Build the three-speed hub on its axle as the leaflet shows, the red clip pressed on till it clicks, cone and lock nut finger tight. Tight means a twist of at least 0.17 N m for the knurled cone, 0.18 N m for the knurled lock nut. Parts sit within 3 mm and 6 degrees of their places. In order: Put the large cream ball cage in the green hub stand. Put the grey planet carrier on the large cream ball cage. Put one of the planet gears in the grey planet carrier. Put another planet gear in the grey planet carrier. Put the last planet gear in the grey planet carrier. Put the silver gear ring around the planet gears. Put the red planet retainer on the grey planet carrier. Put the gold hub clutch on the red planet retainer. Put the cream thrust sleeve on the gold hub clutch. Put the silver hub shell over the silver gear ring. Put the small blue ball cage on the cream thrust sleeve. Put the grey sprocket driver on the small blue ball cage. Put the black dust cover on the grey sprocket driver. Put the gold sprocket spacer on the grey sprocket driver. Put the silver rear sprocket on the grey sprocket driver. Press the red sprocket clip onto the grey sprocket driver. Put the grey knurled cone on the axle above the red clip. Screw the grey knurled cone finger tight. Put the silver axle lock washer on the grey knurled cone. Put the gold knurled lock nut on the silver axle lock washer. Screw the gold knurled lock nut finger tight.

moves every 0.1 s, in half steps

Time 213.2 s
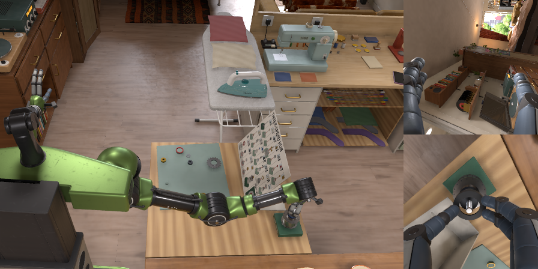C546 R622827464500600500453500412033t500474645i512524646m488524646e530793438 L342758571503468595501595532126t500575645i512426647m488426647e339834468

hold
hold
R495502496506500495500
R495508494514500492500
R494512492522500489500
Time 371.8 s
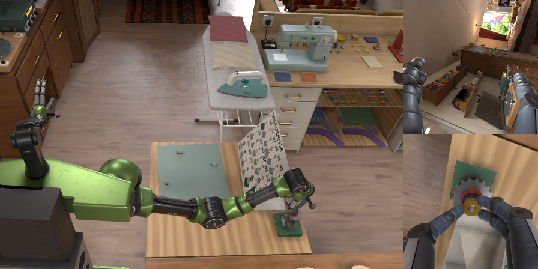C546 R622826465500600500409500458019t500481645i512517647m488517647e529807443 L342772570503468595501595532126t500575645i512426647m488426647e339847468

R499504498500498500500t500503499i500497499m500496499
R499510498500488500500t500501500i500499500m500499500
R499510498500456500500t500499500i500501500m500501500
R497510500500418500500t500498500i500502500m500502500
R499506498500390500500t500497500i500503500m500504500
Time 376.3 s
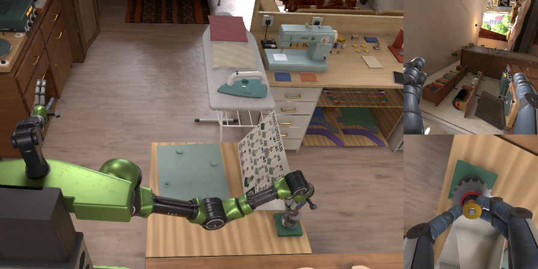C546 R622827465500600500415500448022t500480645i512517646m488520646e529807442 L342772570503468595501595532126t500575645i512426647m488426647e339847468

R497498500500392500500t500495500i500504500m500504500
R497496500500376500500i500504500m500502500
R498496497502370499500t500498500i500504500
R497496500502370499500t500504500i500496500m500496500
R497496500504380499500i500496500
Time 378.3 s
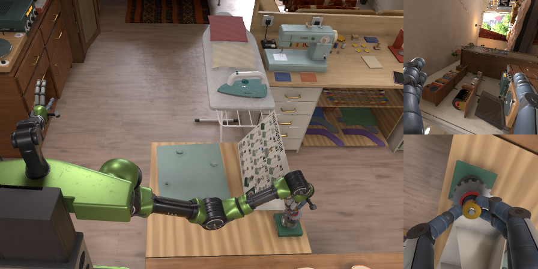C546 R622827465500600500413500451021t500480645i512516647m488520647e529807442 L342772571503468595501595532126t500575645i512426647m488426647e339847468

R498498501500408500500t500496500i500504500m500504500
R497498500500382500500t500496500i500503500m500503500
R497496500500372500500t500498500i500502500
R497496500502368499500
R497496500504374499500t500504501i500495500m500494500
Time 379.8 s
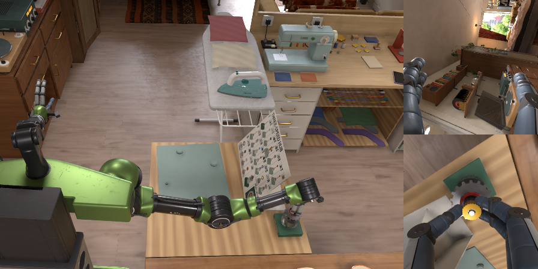C546 R622828465499600499457499410017t500481645i512515646m488517647e535798438 L342772570503468595501595532126t500575645i512426647m488426647e339847468

R497494500502636499500
R499494498503630498500
R497494500503596498500t500509497i500494498m500492497
R498494501500558497500t500510497i500493498m500491497
Ri500492497
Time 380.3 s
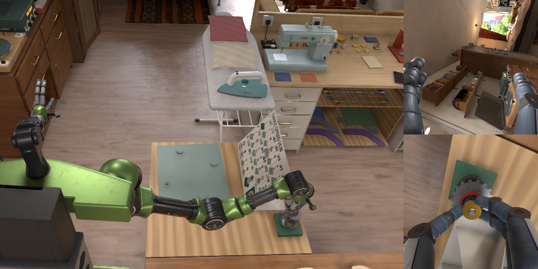C546 R622828465500600501410500456017t500482645i512515647m488517647e529807442 L342772570503468595501595532126t500575645i512426647m488426647e339847468

hold
hold
hold
R497494500500496500500t500507498i500494498m500493498
R498494501500486500500t500502499i500498499m500497499
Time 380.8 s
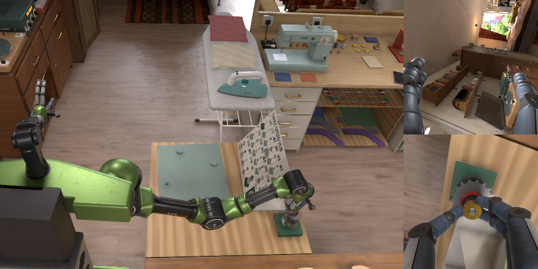C546 R622828465500600500409500458017t500482645i512516647m488517647e529808443 L342772570503468595501595532126t500575645i512426647m488426647e339847468

R498494501500454500500t500499500i500501500m500501500
R498496501500418500500t500498500i500502500m500502500
R497496500500388500500t500496500i500502500m500503500
R496498498502374499500t500495500i500503500m500504500
R498498497503368500500i500505499m500505499
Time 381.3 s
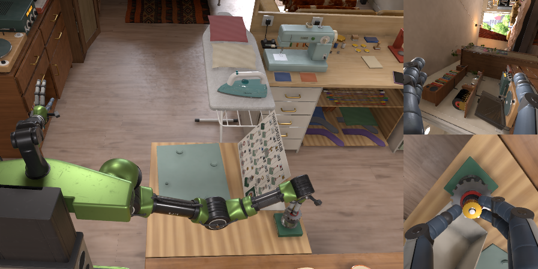C546 R622827465500600499447499415026t500477645i512520647m488521647e532803440 L342772570503468595501595532126t500575645i512426647m488426647e339847468

R497496500503368500500t500504500i500495499m500495499
R497494500503382500500t500504500i500494500m500495500
R496494501503396500500t500504500i500495500
R497496500503410500500t500504500i500495500m500501500
R497496500503452500500t500501500i500499500m500498500
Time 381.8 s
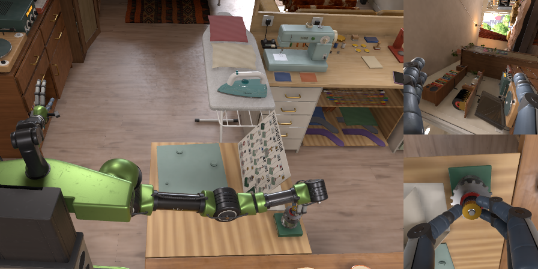C546 R622827465500600499516499401020t500481646i512516647m488519647e539784438 L342772570503468595501595532126t500575645i512426647m488426647e339847468

R496496498502502499500t500504498i500496498m500495498
R494498499502544499500t500507497i500494497m500492497
R496498498502578499500
R496496498500602500500t500508497i500494498m500492497
R496496498500620500500t500509497m500491497
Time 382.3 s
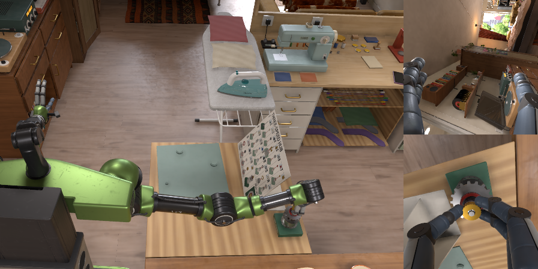C546 R622828465500600499481499402017t500482645i512514646m488518646e537792438 L342772570503468595501595532126t500575645i512426647m488426647e339847468

R497496500502630499500i500494498
R496496501502636499500
R496496501502638499500
R498494501503614498500t500505498i500497499m500496499
Rt500501500i500501500m500501500
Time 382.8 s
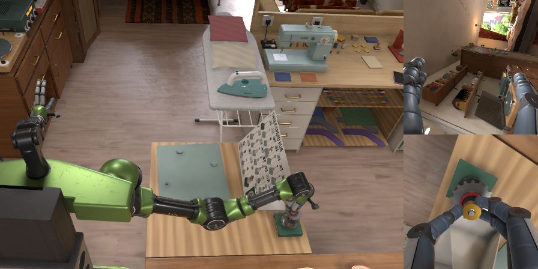C546 R622828465499600500415499447018t500482645i512515646m488518646e530806441 L342772570503468595501595532126t500575645i512426647m488426647e339847468

R497496502500514497500t500498500i500501500m500501500
R497496502499454498500t500497500i500502500m500502500
R497496502499410498500t500496500i500503500m500503500
R497496500500382500500t500497500
R499498498502372499500t500499500i500502499
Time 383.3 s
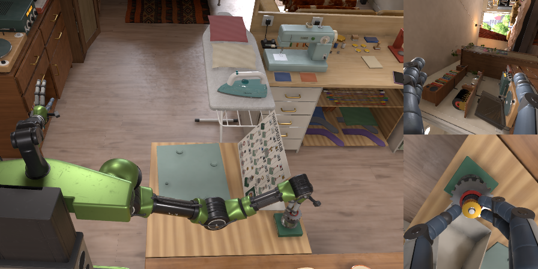C546 R622827465499600499440499420026t500477645i512519646m488522647e531804440 L342772570503468595501595532126t500575645i512426647m488426647e339847468

R499496498502368499500
R499496498504374499500t500504500i500496500m500495500
R497494500504388499500i500497501
R497494500503402500500t500504501i500497501m500495500
R497496500502430499500t500499500i500496500m500495500
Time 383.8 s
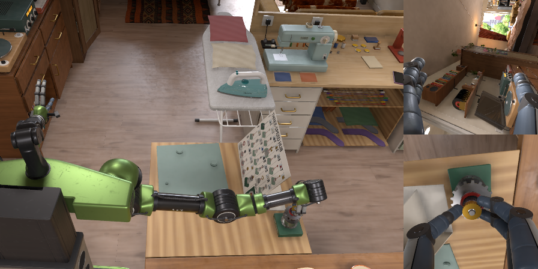C546 R622828465500600500511500401020t500480646i512517647m488518647e539787438 L342772570503468595501595532126t500575645i512426647m488426647e339847468

R496496498502478499500t500501499i500498499m500498499
R496496498502524499500t500505498i500496498m500496498
R497498500500562500500t500510497i500494498m500493497
R499496498500590500500t500507498i500496499m500494498
R499496498500612500500i500496499
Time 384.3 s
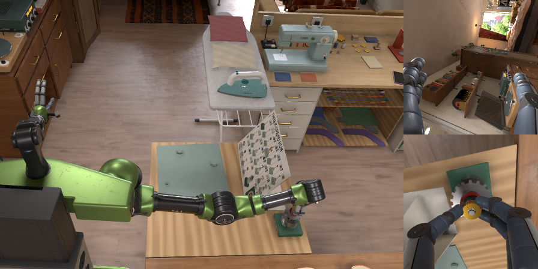C546 R622827465500600499489499401017t500482645i512515646m488517646e538790438 L342772571503468595501595532126t500575645i512426647m488426647e339847468

R499496498502626499500
R497496500502634499500
R497496500502636499500
R497496500502630499500t500504499i500497499m500495499
R498496501502594499500t500501500i500499500m500498500
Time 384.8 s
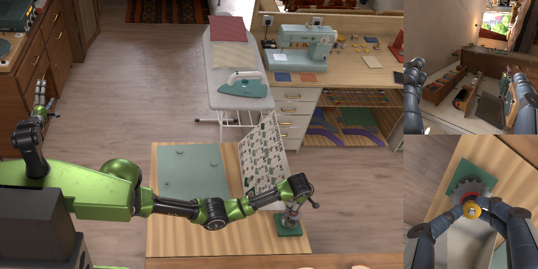C546 R622827465499600500418499443018t500482645i512515646m488517647e531805441 L342772570503468595501595532126t500575645i512426647m488426647e339847468

R498496501500546497500t500499500i500501500m500501500
R498496501500480497500t500498500i500502500m500502500
R497498500499428498500t500497500i500503500m500503500
R497498500500392500500t500496500i500504500m500503500
R497498500500376500500t500498500
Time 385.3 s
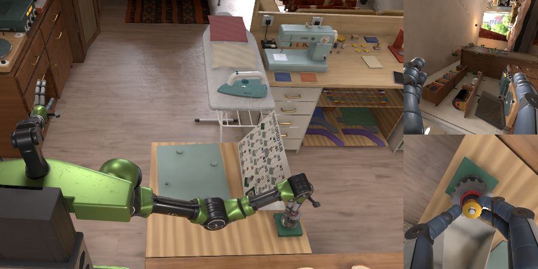C546 R622828465500600499433499426026t500478645i512520647m488521647e531805440 L342772570503468595501595532126t500575645i512426647m488426647e339847468

R499496498502368499500t500499500i500504500m500502500
R497496500502368499500t500503500i500496500m500494499
R497494500503380500500t500504500
R497496500503396500500
R497494500503410500500t500504501i500495500m500499500
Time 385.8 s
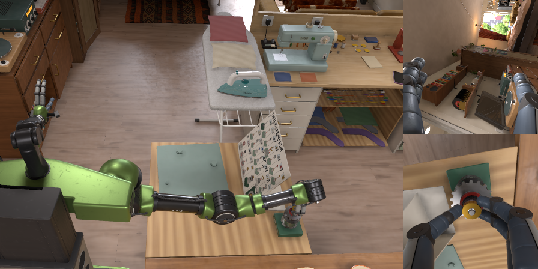C546 R622828465500600499506499400020t500481645i512517647m488518647e538789438 L342772570503468595501595532126t500575645i512426647m488426647e339847468

R497496500503452500500t500499500i500495500m500501500
R496496498503502500500i500498500
R494498499502546499500t500504499i500497499m500495499
R496498498500578500500t500509497i500495497m500493498
R496498498500602500500t500510497i500493497m500492498
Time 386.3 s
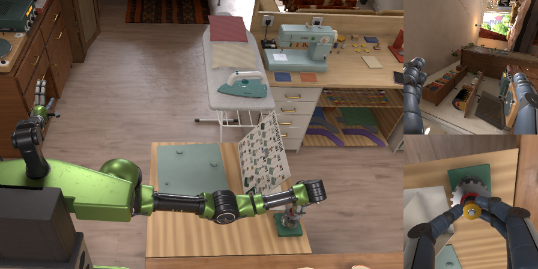C546 R622827465500600500496500400018t500482645i512515646m488518647e538788438 L342772570503468595501595532126t500575645i512426647m488426647e339847468

R497496500500620500500t500509496i500493497m500491497
R497496500502630499500t500510497m500490497
R497496500502634499500
R497496500502636499500
R497496500500614497500t500505499i500496499m500495499
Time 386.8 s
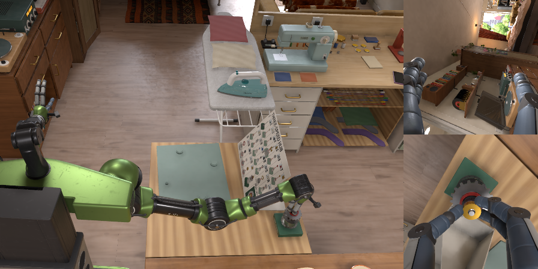C546 R622828465499600500423499436017t500482645i512514646m488518647e531804440 L342772570503468595501595532126t500575645i512426647m488426647e339847468

Rt500500499i500501500m500501500
R497496502500514497500t500499500i500502500m500502500
R497496502500454497500t500497500i500503500m500503500
R498496501500408500500t500496500i500503500m500503500
R497498500500382500500i500503500m500504500
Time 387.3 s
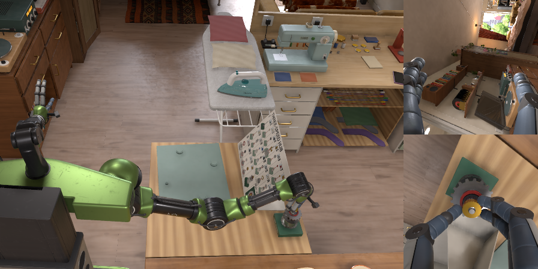C546 R622827465499600499427499431025t500478645i512519647m488521647e530806441 L342772570503468595501595532126t500575645i512426647m488426647e339847468

R499496498502372499500
R499496498502368499500
R499496498503376498500t500504501i500495500m500494500
R497496500504388499500
R497496500503402500500t500505500i500495500
